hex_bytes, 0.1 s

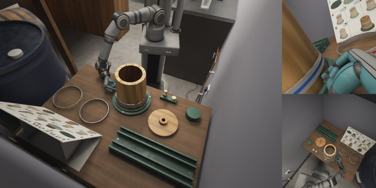R -141 735 623, 86 31 -40, -42 0 -91, 0, tips 18 37 68, 14 41 105, 5 36 62. Base. Camera 1557, 1 78 63, 100 -2 0

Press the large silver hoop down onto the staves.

813804807800800800FFF800800800800800800800800800800800800
